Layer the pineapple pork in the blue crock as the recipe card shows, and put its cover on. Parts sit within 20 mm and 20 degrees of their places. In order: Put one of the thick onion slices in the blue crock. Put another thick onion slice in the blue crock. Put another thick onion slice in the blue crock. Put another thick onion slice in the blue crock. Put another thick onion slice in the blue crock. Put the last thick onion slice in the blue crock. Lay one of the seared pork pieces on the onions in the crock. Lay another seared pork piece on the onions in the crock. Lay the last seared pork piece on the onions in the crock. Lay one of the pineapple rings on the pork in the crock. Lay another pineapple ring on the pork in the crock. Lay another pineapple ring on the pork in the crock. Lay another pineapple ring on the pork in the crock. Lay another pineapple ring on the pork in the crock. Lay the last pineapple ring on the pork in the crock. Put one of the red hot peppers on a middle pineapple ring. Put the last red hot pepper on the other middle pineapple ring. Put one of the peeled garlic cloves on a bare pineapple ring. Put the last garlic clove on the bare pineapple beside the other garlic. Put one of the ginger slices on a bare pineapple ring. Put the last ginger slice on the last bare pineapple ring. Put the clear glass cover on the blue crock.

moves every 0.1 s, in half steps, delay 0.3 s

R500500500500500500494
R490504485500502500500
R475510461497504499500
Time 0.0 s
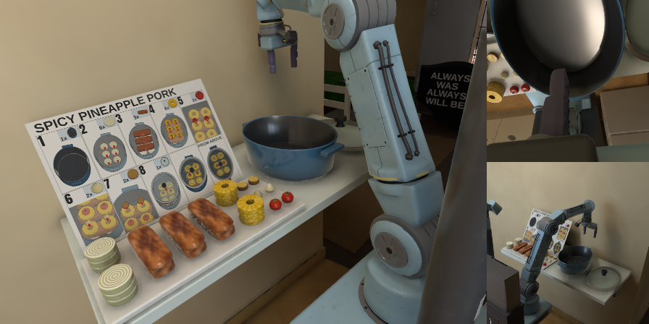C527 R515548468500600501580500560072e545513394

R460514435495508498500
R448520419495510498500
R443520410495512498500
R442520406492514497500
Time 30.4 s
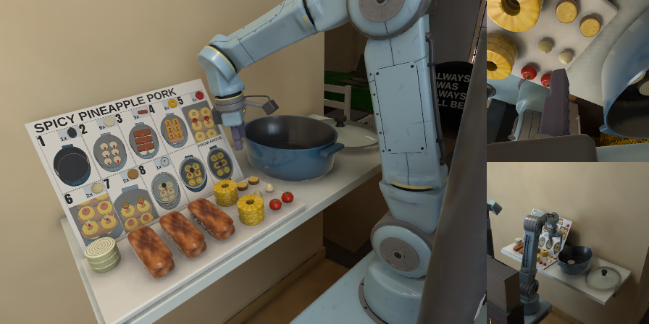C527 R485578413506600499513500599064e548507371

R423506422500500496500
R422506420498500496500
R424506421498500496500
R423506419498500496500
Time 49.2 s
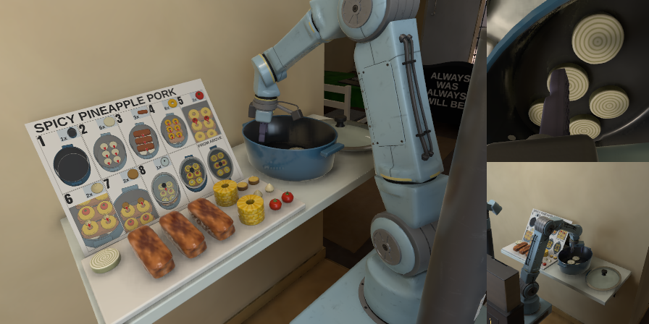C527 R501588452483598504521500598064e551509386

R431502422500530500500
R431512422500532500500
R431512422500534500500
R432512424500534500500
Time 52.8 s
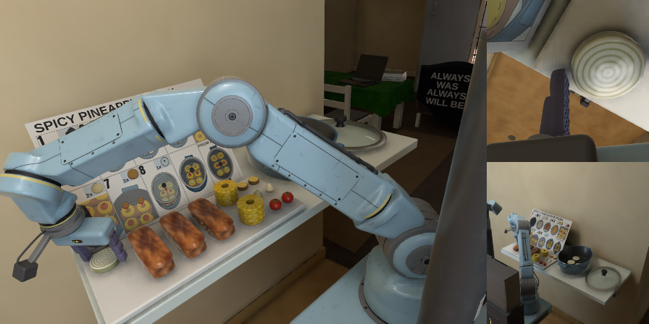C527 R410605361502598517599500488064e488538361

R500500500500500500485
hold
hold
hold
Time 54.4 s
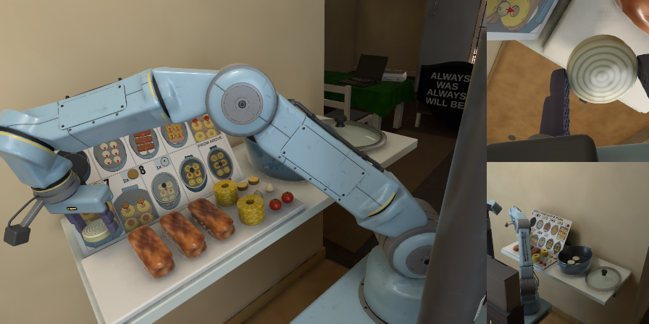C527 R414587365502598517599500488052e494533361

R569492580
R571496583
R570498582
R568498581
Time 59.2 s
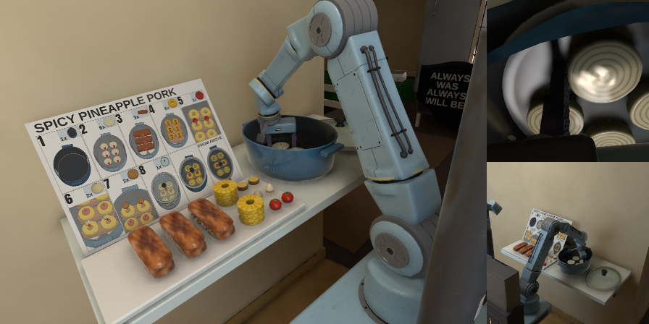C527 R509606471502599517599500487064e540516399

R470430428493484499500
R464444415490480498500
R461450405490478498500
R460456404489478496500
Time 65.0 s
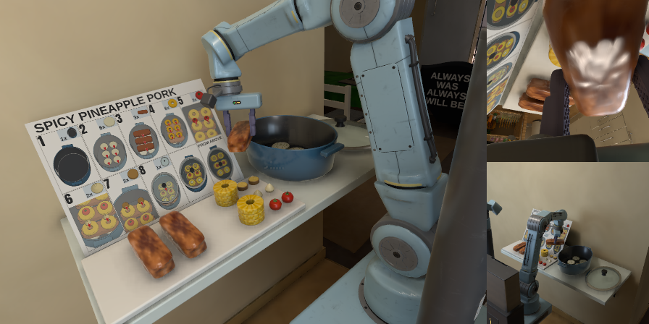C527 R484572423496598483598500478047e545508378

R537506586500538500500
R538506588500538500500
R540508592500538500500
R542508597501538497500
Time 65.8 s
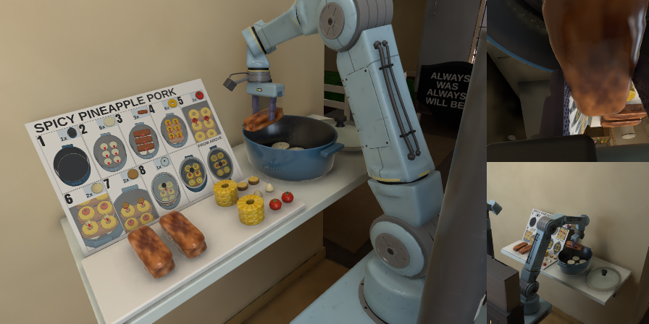C527 R501575460488598488569500428047e543514394

hold
hold
R501526497
R500552496
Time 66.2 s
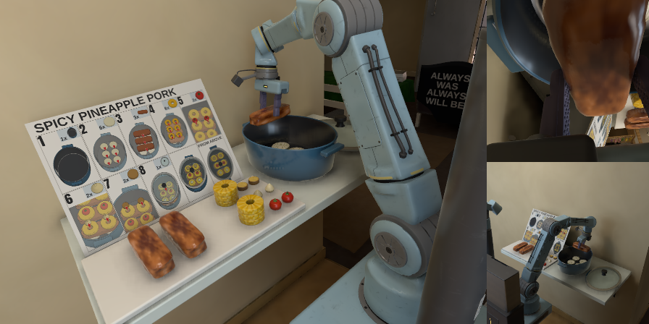C527 R505576470486598490561500421047e543516400

R499572498
R500576500
R500570500
R502554499
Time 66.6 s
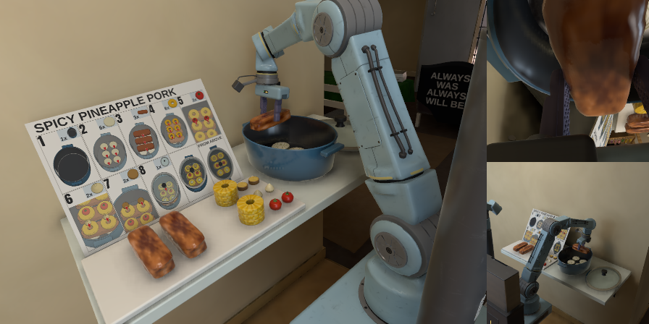C527 R505582469486598490561500421047e542516400

R502538499
R500526500
R499512498
hold
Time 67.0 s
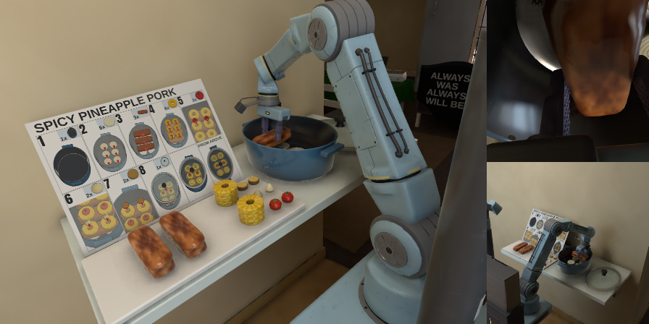C527 R505597469486598490561500421047e540518403

hold
R500502500500500500511
hold
hold
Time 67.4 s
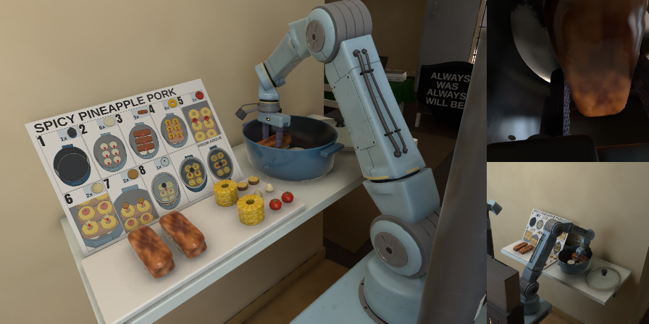C527 R505601469486598490561500421047e540519404

hold
R500486500
R499462503
R489440487500492500500
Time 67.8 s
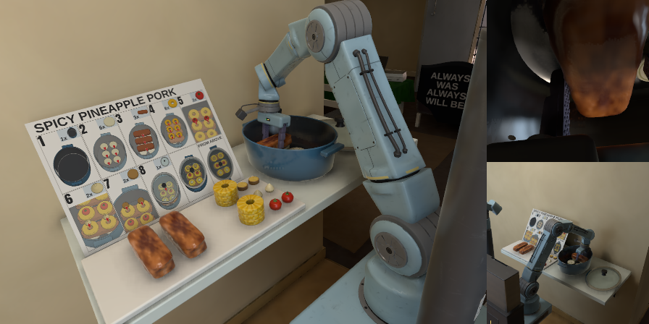C527 R505601469486598490561501421058e540519404

R478430459500482500500
R467436432500474500500
R462452416500468500500
R456464408500464500500
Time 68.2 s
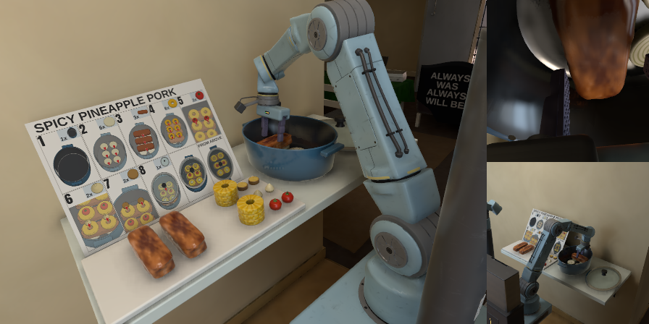C527 R505594469486598489563500422058e540518402

R456470408500464500500
R457476410500462500500
R460482413499462498500
R462486416497464499500
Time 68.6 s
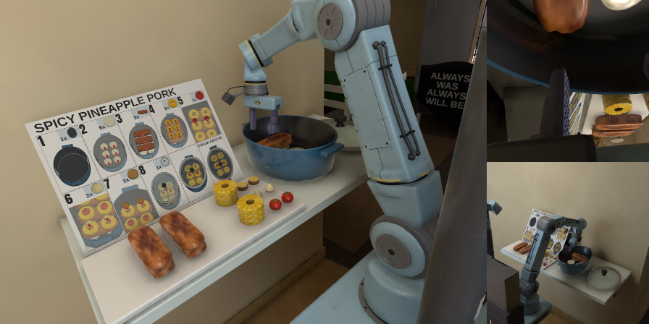C527 R496582452489599487579500439058e542512390

R460488417498462501500
R460494417500462500500
R461498419500464500500
R463502418500464500500
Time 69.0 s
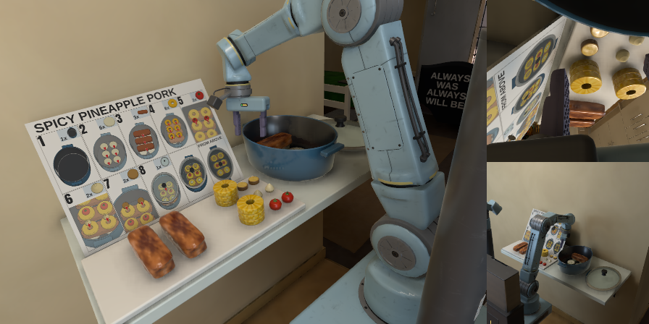C527 R486578433494599484593500463058e543510382

R464504420500464500500
R462506421500462500500
R461506419498462501500
R459506415498462501500
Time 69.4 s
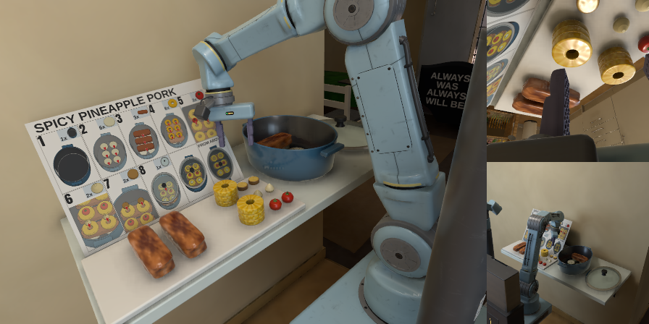C527 R477577415499599483600500491058e542509377

R460506413500464500500
R458506413500464500500
R457506410500464500500
R454506404500464500500
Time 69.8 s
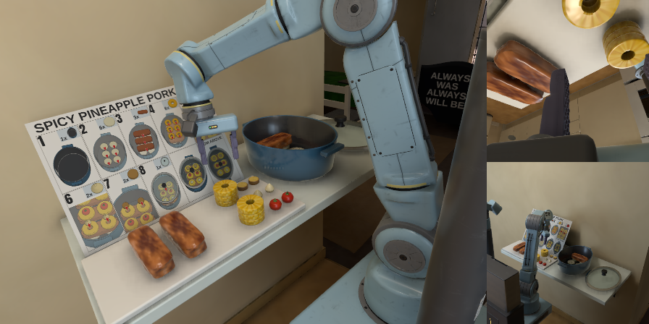C527 R468578397503598483598500520058e539509374

R453506403500466500500
R458506413500472500500
R464506426498478501500
R476504450498486501500e474510501
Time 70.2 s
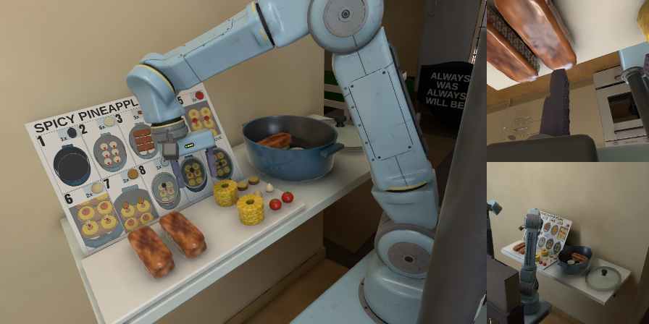C527 R457580377508598485589500546058e532511372

R490502478500494500500
hold
hold
hold
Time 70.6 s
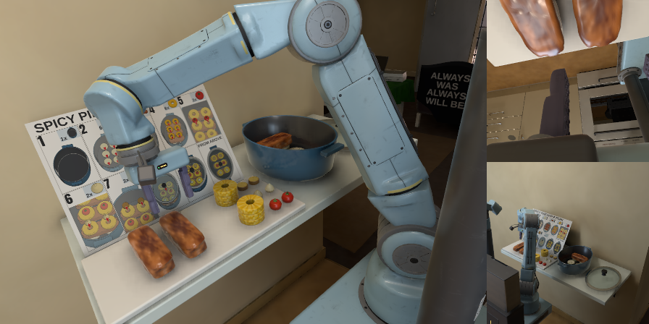C527 R449581361511598486580500561058e524514371

R498532514
R496564529
R495582531
R498578523
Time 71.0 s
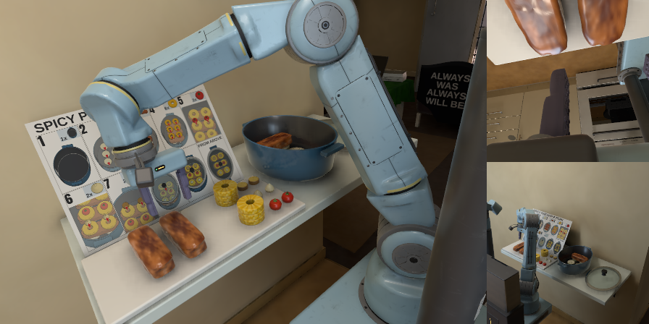C527 R449581361511598486579500561058e523514371

R498564514
R498542505
R500520500
R500508500500502500500
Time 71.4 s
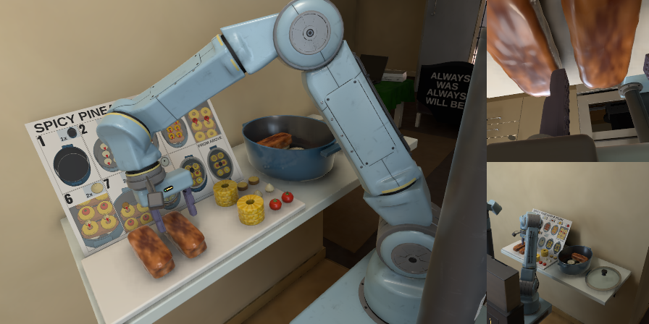C527 R448597366511598486579500561058e519517375

hold
hold
R500498500500500500486
hold
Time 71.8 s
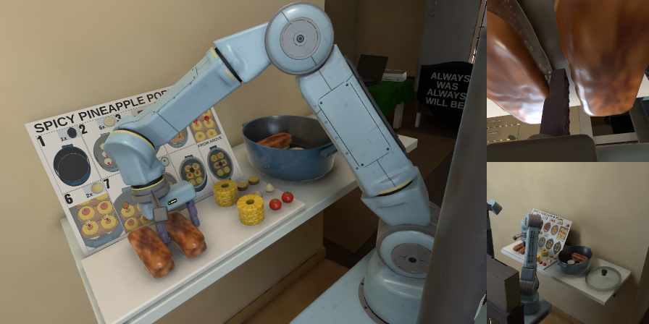C527 R448603367511598486580500560058e516518376

hold
hold
R500496500
R501480502500502500500
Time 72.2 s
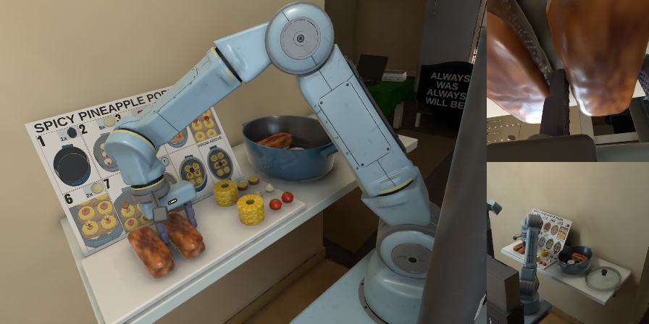C527 R448603367511598486580500560050e517518376

R505462506500506500496
R523448529500514500500
R539442554500524500500
R549450570500532500500
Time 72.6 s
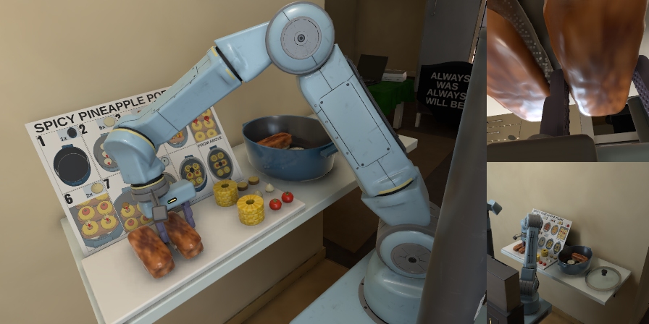C527 R448601367511598486580500560047e517518375

R553462574500536500500
R553472574500536500500
R552474571500534500500
R549474570501536497500
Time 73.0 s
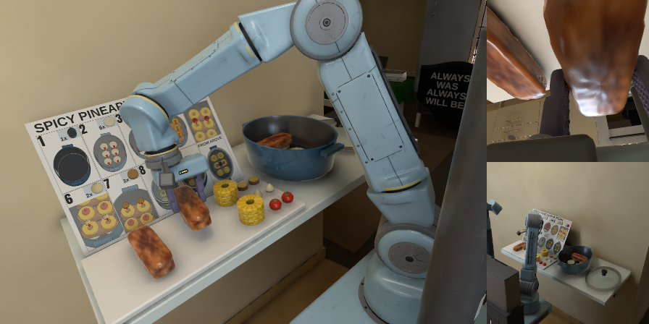C527 R456590377508598484589500545047e528512375

R548476568501536497500
R545478567500536500500
R544478563500534500500
R544476563500536500500
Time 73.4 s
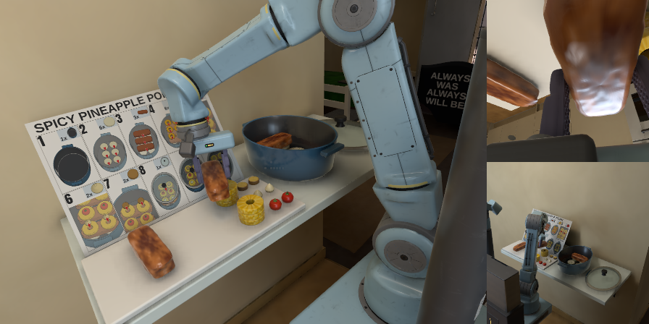C527 R468584392503598483598500520047e539509374

R544476563500536500500
R546478562502534499500
R546478564501536497500
R546480564499536498500
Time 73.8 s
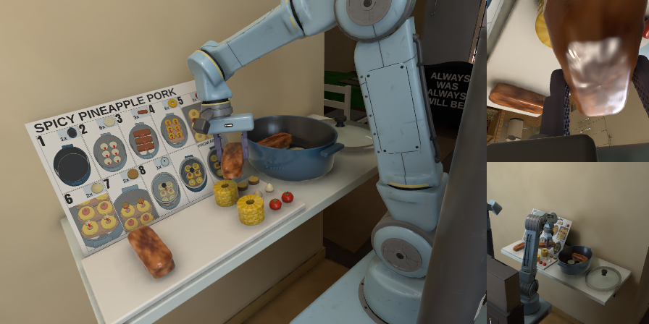C527 R478579407498598482600501492047e546507373

R545484565500534500500
R546488569500536500500
R550492571500536500500
R552500575500536500500
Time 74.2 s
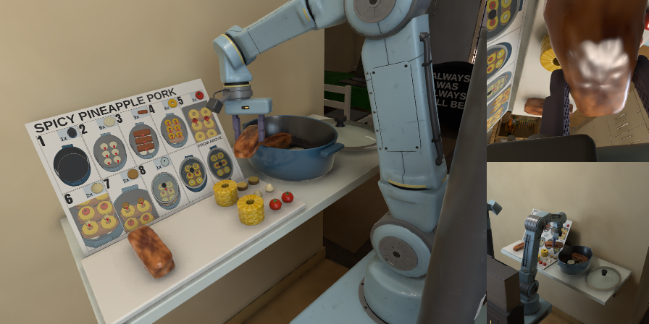C527 R489574420494598484594500466047e549507373

R555504578502536499500
R556508580500534500500
R556512580500532500500
R550512571500526500500
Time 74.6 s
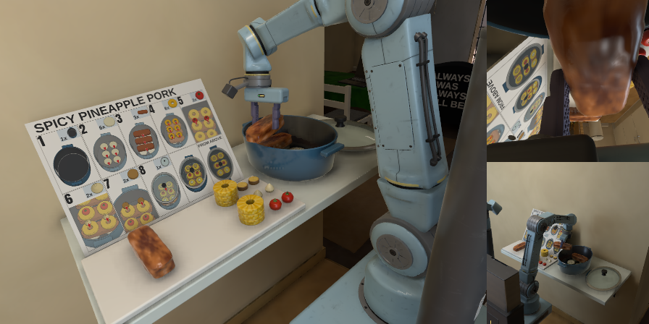C527 R500573436489598486581500441047e551507377

R539508554500520500500
R523504529
hold
R500500500
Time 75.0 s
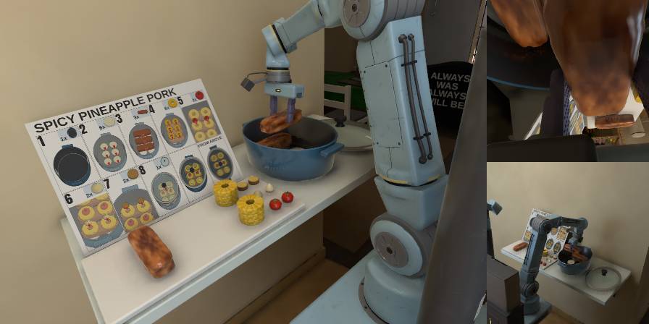C527 R513575452486598489565500424047e551509384

hold
R500502500499500498500
R500524500
R498550501
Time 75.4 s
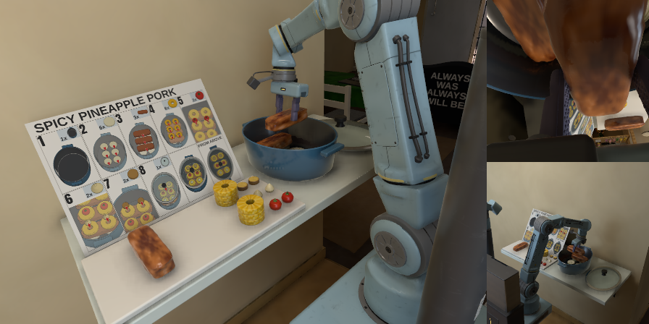C527 R516576456486598489562500421047e551509386

R500568500
R500576500
R500570500
R500556500
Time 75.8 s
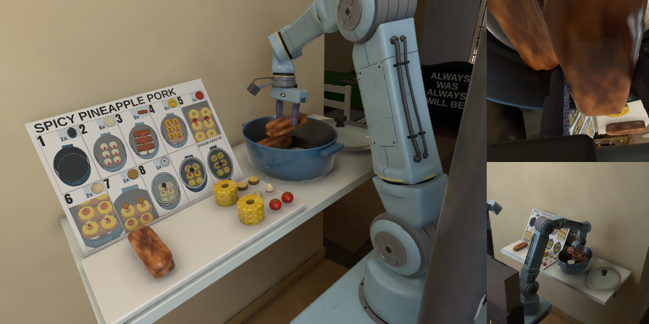C527 R516582456486598489561500421047e550510388

R502538499
R502526499
R502512499
hold
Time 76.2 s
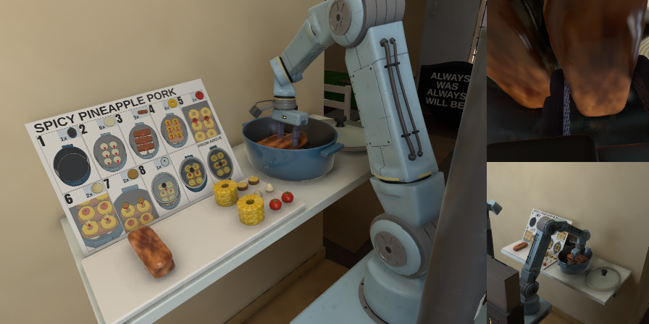C527 R516597456486598489562500421047e547512392

hold
R500502500500502500511
hold
R500500500500500500500
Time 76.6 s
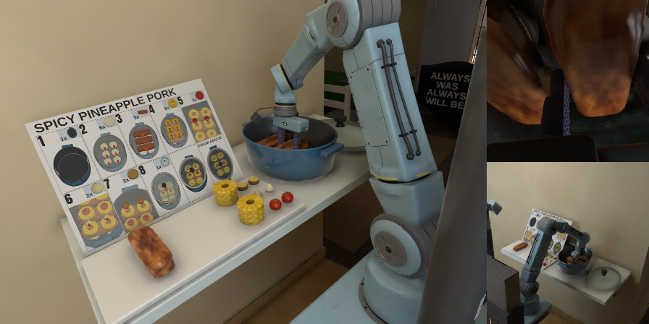C527 R516601456486598489562500421047e547512393

hold
R498488501
R497464504
R489444490500494500500
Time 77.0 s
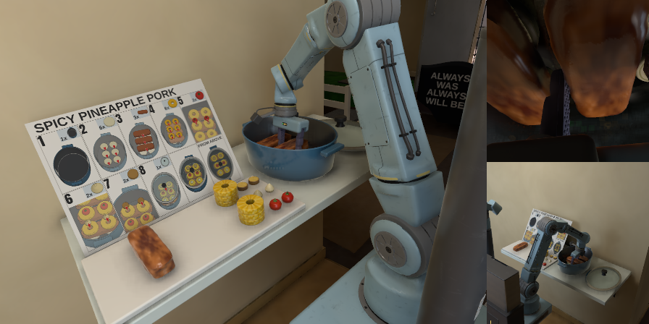C527 R516601456486598489561500421058e547512393

R475436467500484500500
R460438444500476500500
R448452429500474500500
R443468423500470500500
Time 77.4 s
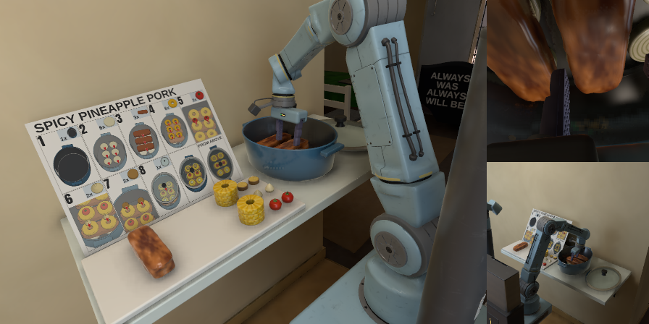C527 R514592455487598489564500423058e548511391

R443474419500468500500
R441474415500466500500
R442476417500464500500
R445482422498466501500
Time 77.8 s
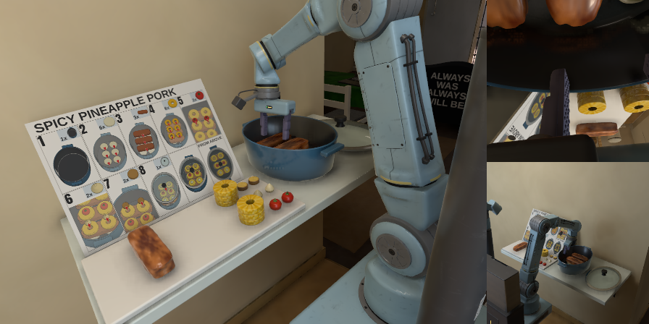C527 R502582439489598486579500438058e549508381

R445488422500466500500
R445492422500464500500
R446494424498464501500
R447498428498464501500
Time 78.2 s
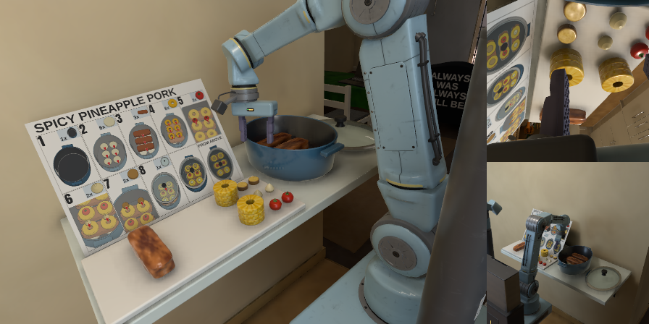C527 R489578422493598484592500461058e549507375

R447504426500464500500
R446506424500466500500
R447506426500466500500
R447504426500464500500
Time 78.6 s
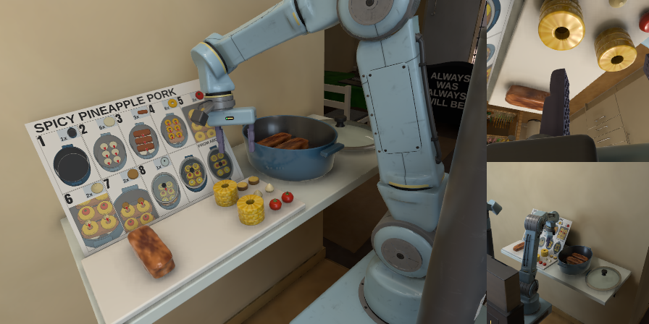C527 R477577405498598483599500488058e546507372

R445506422498464501500
R445506422498466501500
R442506421500466500500
R440506416500464500500
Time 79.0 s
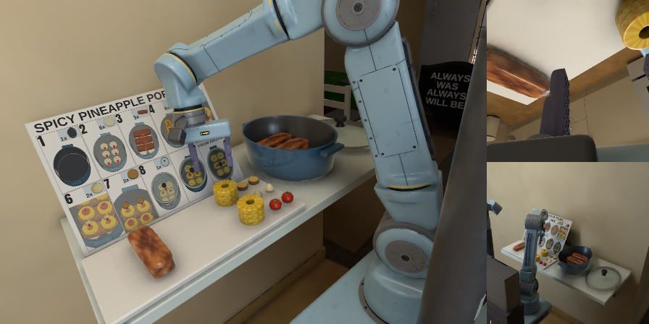C527 R464578389503598483599500515058e539509372

R440506418501466502500
R441506419501470502500e440528500
R440506418498472501500e436532495
R446506424498476501500e437530488
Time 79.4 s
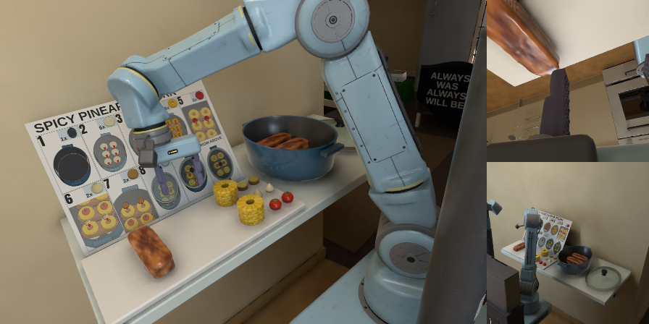C527 R451579371508598484591499541058e528512373

R454504436500480500500
R470504461500488500500
R487502482
hold
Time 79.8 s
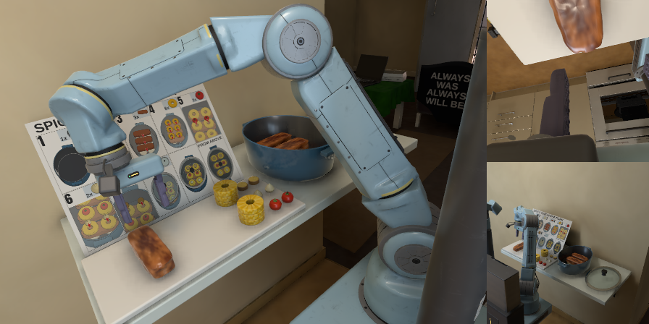C527 R438580355510598486581500558058e514519371

hold
hold
R498532514
R497566526
R496584529
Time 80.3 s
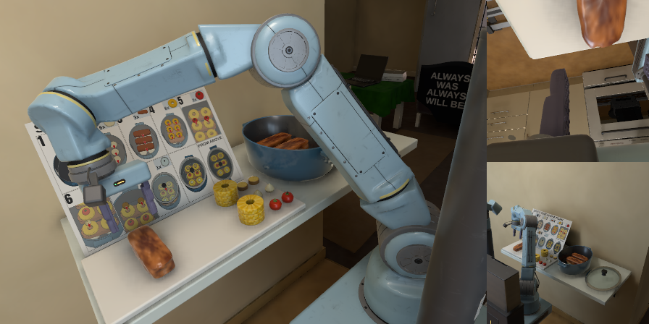C527 R435581351511598486579500561058e509521370

R497580521
R498564514
R500542504
R502520499
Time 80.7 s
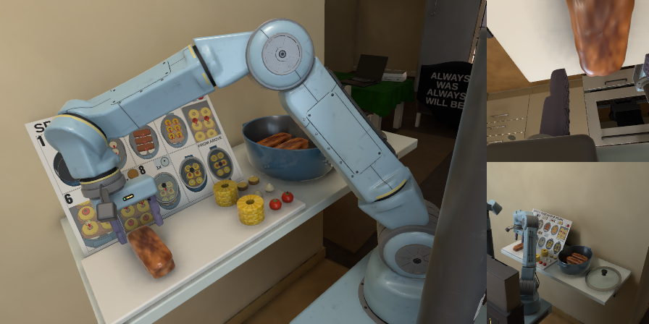C527 R435593355511598486579500561058e507523372

R500506500
hold
hold
R500500500500500500486
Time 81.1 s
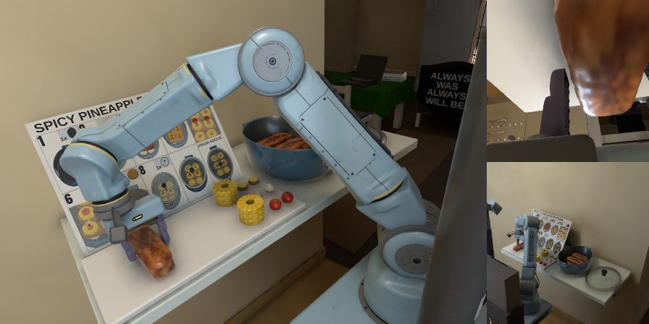C527 R434603357511598486579500561058e505525374

hold
hold
hold
R500496500
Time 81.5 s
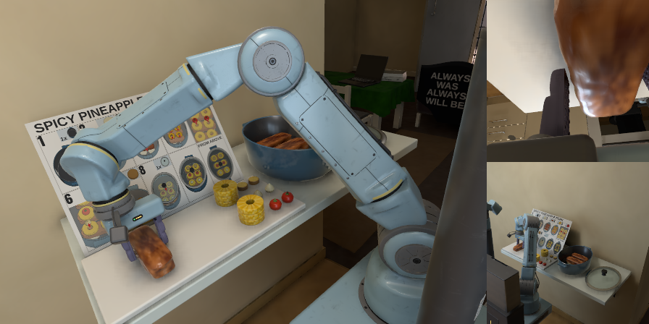C527 R434603357511598486579500561051e505525374

R504482503500502500500
R512464512500506500496
R534456535500516500500
R556456557500524500500
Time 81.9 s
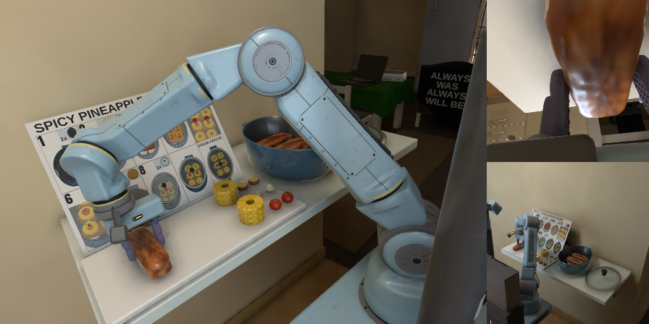C527 R434602357511598486580500561047e505525374

R570460566500528500500
R571466570500532500500
R572470572502536499500
R571470570501536497500
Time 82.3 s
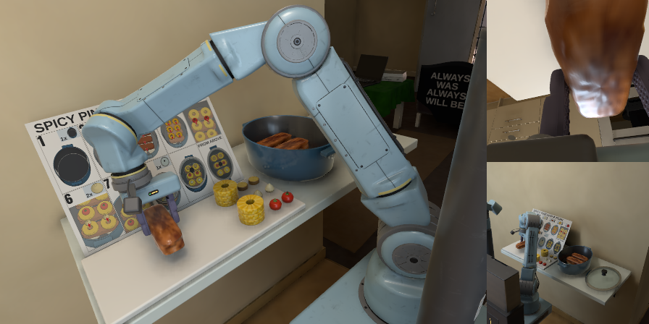C527 R444593366508598485587500549047e515519375

R568470567499536498500
R565472566500536500500
R564472565500536500500
R563474561499536498500
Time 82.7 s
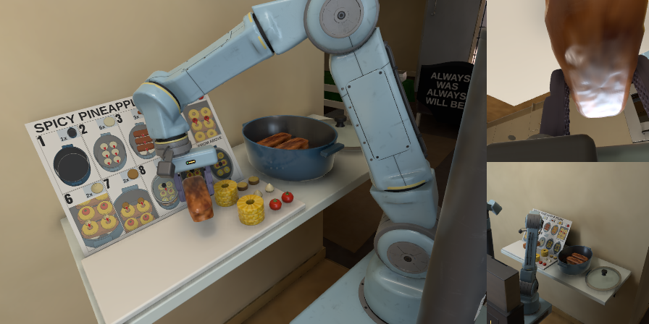C527 R460587381504598483597500524047e532511374

R563474563501538497500
R561474562502538499500
R561474562500536500500
R563474563500536500500
